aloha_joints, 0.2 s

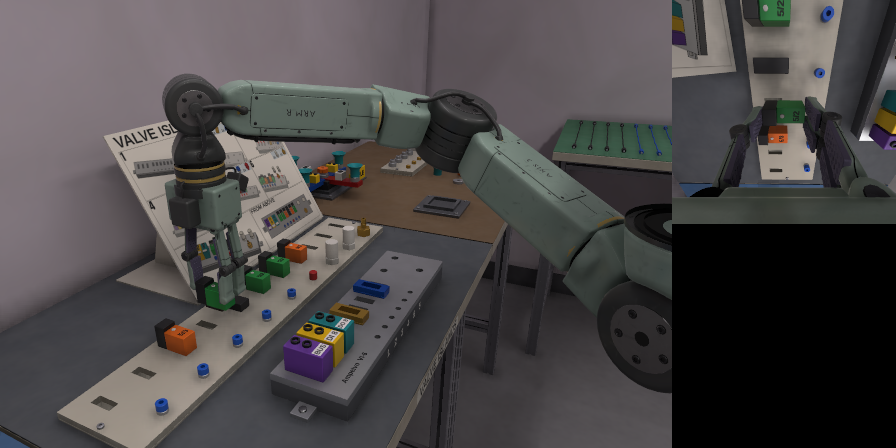R joints 38 112 -85 83 -68 97 138, 776 66 87, 1 0 -100, -100 0 -1, 51. Torso joints 576. Base. Camera 333 535 425, 43 -82 -38, -89 -46 -2
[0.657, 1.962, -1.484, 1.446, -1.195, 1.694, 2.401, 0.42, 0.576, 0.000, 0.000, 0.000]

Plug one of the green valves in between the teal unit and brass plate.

[0.757, 1.992, -1.404, 1.575, -1.144, 1.720, 2.455, 0.35, 0.576, 0.000, 0.000, 0.000]
